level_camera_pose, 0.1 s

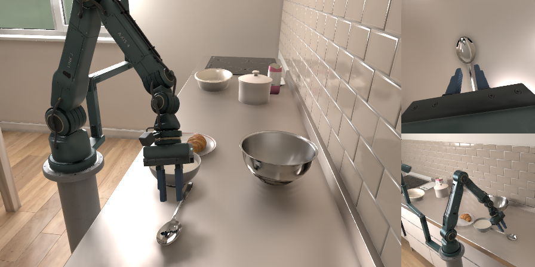R -64 446 631, 8 88 -48, -97 18 16, 29. Camera 516, 0 41 91, 100 -1 0
R484611408508588452403518516029

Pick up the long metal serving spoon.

R484612408
